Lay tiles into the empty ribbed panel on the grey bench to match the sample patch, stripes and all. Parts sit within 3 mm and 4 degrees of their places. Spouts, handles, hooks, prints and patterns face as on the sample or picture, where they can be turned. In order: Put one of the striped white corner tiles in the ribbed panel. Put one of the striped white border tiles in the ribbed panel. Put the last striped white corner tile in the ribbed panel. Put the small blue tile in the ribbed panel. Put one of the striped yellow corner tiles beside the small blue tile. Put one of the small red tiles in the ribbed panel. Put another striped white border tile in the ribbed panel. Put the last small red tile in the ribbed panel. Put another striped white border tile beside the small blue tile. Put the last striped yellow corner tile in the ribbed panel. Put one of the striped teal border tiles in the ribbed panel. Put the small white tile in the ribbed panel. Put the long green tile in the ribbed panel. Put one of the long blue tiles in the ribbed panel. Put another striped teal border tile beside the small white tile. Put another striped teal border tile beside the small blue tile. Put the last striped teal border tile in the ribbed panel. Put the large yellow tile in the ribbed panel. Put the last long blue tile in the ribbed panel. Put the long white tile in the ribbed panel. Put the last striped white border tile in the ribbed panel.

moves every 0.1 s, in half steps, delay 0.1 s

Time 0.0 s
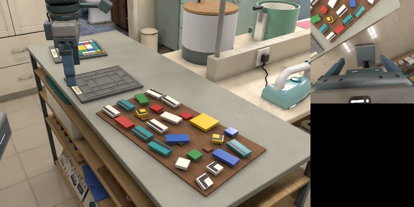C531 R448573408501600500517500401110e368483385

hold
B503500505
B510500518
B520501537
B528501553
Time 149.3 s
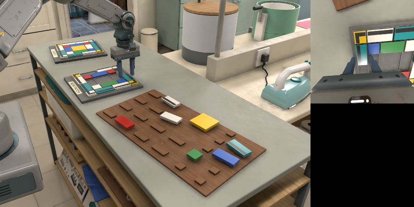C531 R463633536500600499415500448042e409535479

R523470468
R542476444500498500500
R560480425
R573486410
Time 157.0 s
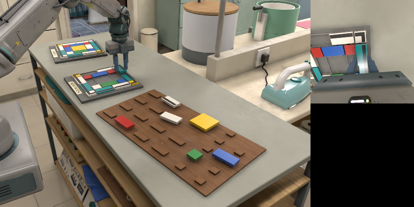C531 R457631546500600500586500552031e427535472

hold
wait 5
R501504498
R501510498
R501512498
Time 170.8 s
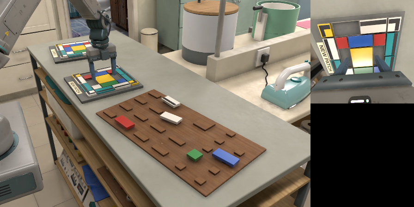C531 R442630528503600498585499552049e419517462

R554476436500496500500
R570482420499494502500
R578488409499494502500
R583492403500494500500
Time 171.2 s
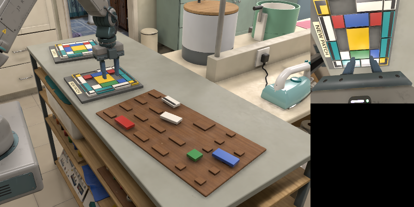C531 R452626516502600498584499555043e424512455

R582494401502494501500
R582498401502494501500
R583500403500494500500
R583500403500494500500
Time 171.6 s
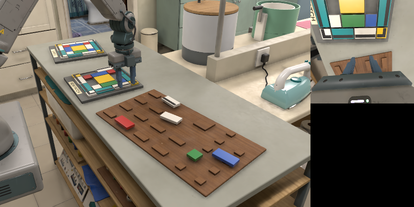C531 R470625495502600499581499558043e432507441

R583498403500494500500e532496451
R585498401500494500500
R582500401500494500500
R582502401499494502500
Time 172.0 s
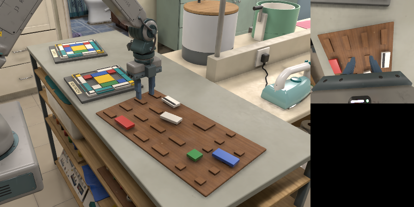C531 R490625471502600499578499562043e442506427

R583500403500494500500
R585500404500494500500
R585500401500494500500
R583500403500494500500
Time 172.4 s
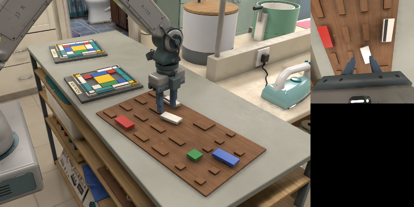C531 R508625449501600499575500566043e450510415

R583500403500494500500
R583502403500494500500
R583506403500496500500
R578506409500496500500
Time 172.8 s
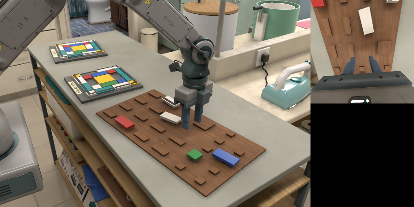C531 R524625430500600499572500569043e457515406

R569506417500496500500
R557508433501496498500
R543508450501496498500
R528506469
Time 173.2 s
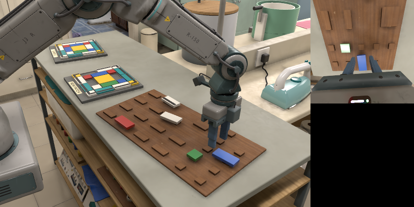C531 R539626412500600500570500571043e465523397

R517506483
R506504492498500499500
R503502497
hold
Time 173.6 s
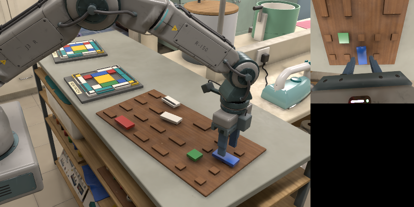C531 R543628407500600499569500572043e467527394

hold
hold
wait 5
R500510500
R497522500500498500500
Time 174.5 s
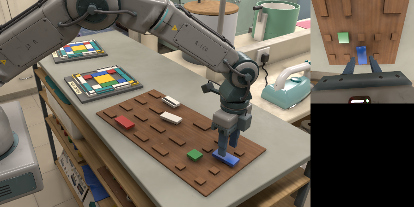C531 R544628407501600499569500572043e467527395

R497524500
R500518500
R500512500
R500508500
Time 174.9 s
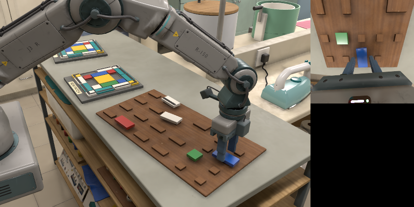C531 R543632407501600499569500573043e468529395

R500504500
R500502500500500500460
R500500500500500500460
R500500500500500500490
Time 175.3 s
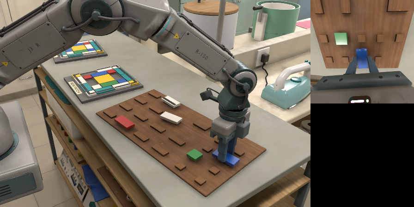C531 R543633407501600499569500573031e468530395

R500500500500500500490
R500498500500500500490
R500486500
R497472503
R486468514
R469472529500502500500e478466521
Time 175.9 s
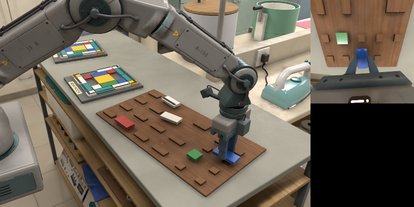C531 R543630407501600499569500573031e467528395

R450476550500504500500
R431480567500506500500
R418486583
R410490589499506502500
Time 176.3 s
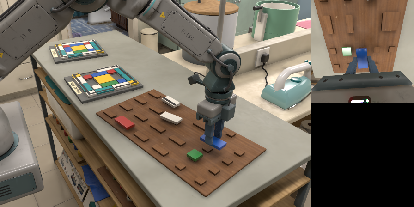C531 R533625417501600499571500571031e461519400

R408494593500506503500
R408496593502506501500
R407498590500506500500
R406498591500506500500
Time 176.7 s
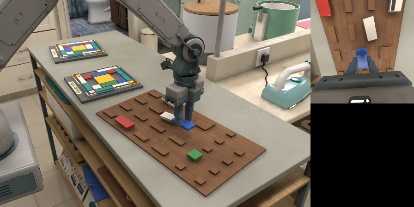C531 R511624440501600500574500567031e448508412

R408498593502506501500
R409498591502506501500
R409500591499506502500
R408500593500506500500
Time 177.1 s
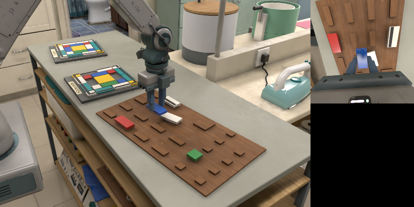C531 R493624458501600500577499564031e442504420

R408500593500506500500
R409498591500506500500
R409500591502506501500e456498555
R408500593502506501500e456502555
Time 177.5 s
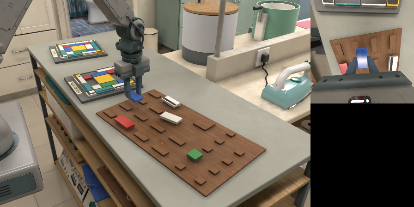C531 R473624478501600499580500561031e433502431

R408502593500506500500e460506553
R409504591500506500500
R409506591500506500500
R409508591502506501500
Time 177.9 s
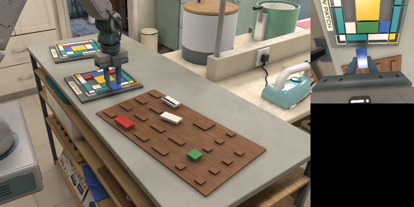C531 R451624501501600500583500556031e422504446

R418514583502506501500
R431516570500506500500
R446516554
R459516539502502501500
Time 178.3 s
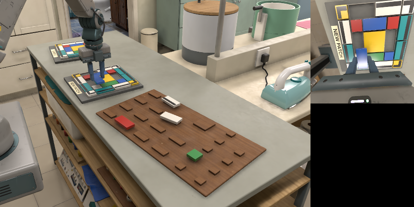C531 R434627518501600500585500553031e416510457

R476514524
R488512511
R496506505
hold
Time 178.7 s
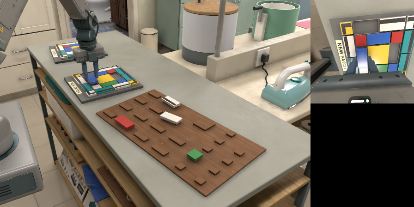C531 R429630523500600500585500552031e415512459

hold
hold
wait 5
R500504500498500499500
R500508500497500497500
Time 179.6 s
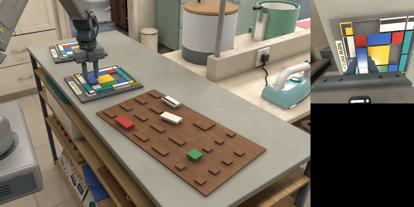C531 R429631523500600500585500552031e415512460

R500510500
R500510500
R500508500
R500506500
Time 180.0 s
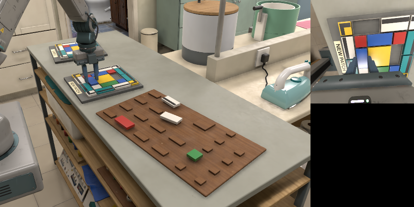C531 R429633523501600499585500552031e414513461

hold
hold
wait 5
R500502500500500500512
hold
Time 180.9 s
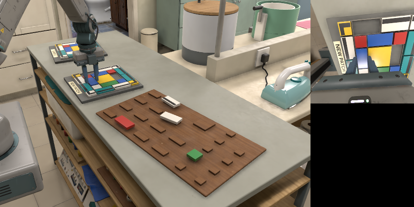C531 R429633523501600499585499552031e414514461

hold
hold
R501496498
R501484498
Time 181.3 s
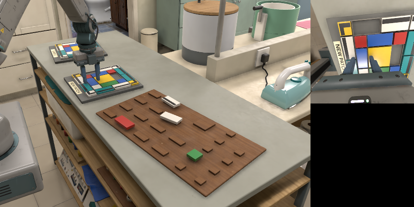C531 R429633523501600499585499552043e414513461

R507472495
R518470484501498498500
R536476468500494500500
R556480453500492500500
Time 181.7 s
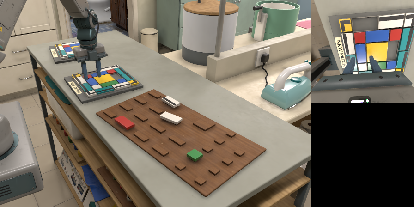C531 R433627519502600500584499554043e416510456

R570486441500490500500
R581490434500488500500
R585494430499488502500
R586494428499488502500
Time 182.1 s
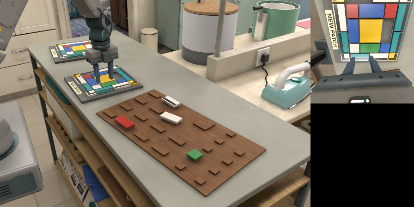C531 R450625505501600499580499560043e424506447

R584496427500488500500
R586500428500488500500
R586500428500488500500
R586500428500488500500e534500461
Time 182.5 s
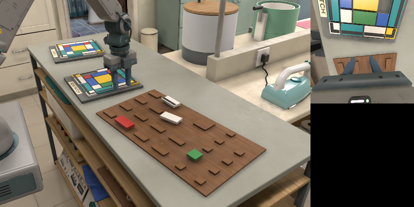C531 R469625489501600500574500568043e433505437

R586500428500488500500
R586500428500488500500
R586502428500488500500
R586504428500488500500
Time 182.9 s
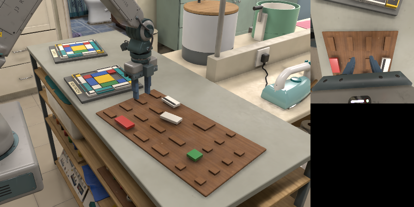C531 R488625473501600500567500574043e441507428

R581506434500488500500
R573508441500490500500
R557508451500492500500
R543508463500494500500
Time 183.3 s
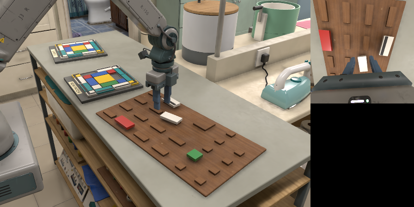C531 R502626461500600500562500579043e448510422

R530506475
R518506487501498498500
R507504495
R501502498
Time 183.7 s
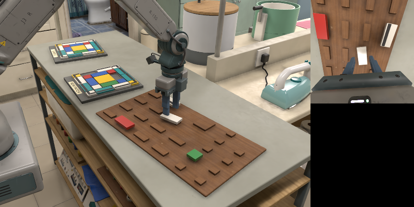C531 R508628456500600500559500580043e452512418

hold
hold
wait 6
R500512500
R500522500
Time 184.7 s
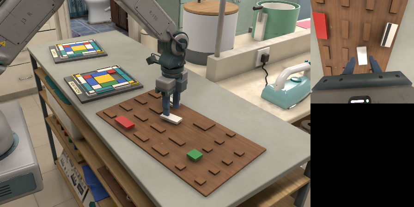C531 R508629456501600500560499580043e452513418

R500524500
R501518498
R500512500
R500508500
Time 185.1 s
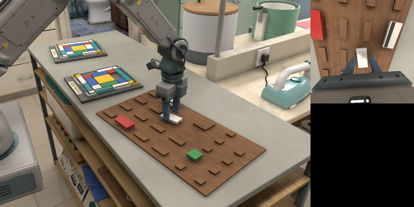C531 R508633456501600500560499580043e454515419

R500504500
hold
R500500500500500500460
R500500500500500500460
